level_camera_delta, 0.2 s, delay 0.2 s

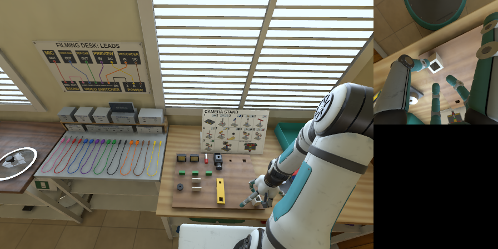R 365 830 325, 0 100 0, -15 0 99, 50, tips 0 -34 146, 113 -36 129, 19 27 146, -19 27 146, -113 -37 129. Base. Camera 1720, 0 71 70, 100 0 0

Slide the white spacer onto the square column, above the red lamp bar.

R500511500i499500501m500500500r500500500l500500501 B500500500
